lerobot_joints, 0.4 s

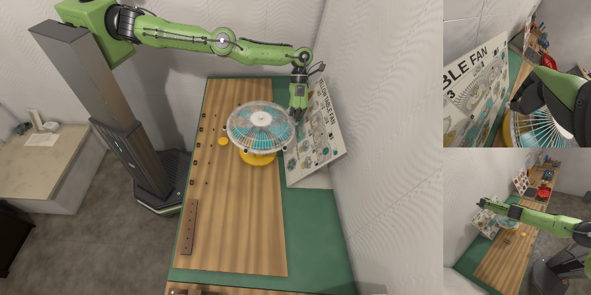R joints 50 70 11 -86 92, 179 -809 224, 0 0 -100, -92 -38 0, 0, tips 16 35 125, 16 56 126, 6 45 63, -10 43 56. Torso joints 824. Base. Camera -508 -907 887, 50 35 -79, 50 -87 -7
{"j1.pos": 50.3, "j2.pos": 69.8, "j3.pos": 10.6, "j4.pos": -86.4, "j5.pos": 92.3, "grip.pos": 0, "thumb_x.pos": 16.0, "thumb_y.pos": 35.1, "thumb_z.pos": 124.6, "index_x.pos": 15.9, "index_y.pos": 56.5, "index_z.pos": 125.6, "middle_x.pos": 6.4, "middle_y.pos": 44.5, "middle_z.pos": 62.9, "ring_x.pos": -10.0, "ring_y.pos": 43.4, "ring_z.pos": 56.0, "t1.pos": 823.7, "forward.pos": 0.0, "left.pos": 0.0, "turn_left.pos": 0.0}

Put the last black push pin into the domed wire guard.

{"j1.pos": 50.1, "j2.pos": 69.4, "j3.pos": 10.0, "j4.pos": -85.5, "j5.pos": 92.2, "grip.pos": 0, "thumb_x.pos": 17.0, "thumb_y.pos": 52.0, "thumb_z.pos": 118.7, "index_x.pos": 18.8, "index_y.pos": 37.9, "index_z.pos": 117.9, "middle_x.pos": 6.4, "middle_y.pos": 44.6, "middle_z.pos": 62.9, "ring_x.pos": -9.9, "ring_y.pos": 43.0, "ring_z.pos": 56.0, "t1.pos": 823.8, "forward.pos": -0.1, "left.pos": 0.0, "turn_left.pos": 0.0}
